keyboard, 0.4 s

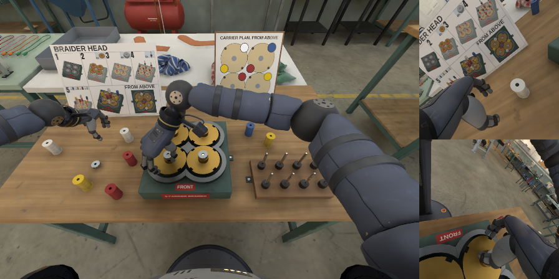R -141 461 270, 1 100 0, -77 1 -64, 41, tips 18 18 124, 24 74 126, 6 74 125, -10 40 66, -22 39 60. L -419 509 444, 0 100 0, 4 0 -100, 50, tips 15 -14 124, 24 -79 126, 6 -79 125, -10 -40 66, -21 -39 59. Base. Head 0 52. Camera 571, 0 78 62, 100 0 0

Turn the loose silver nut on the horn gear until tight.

R> a23 w6 x11 thumb 0 -3 1 L> x1 B 0 0 0.1
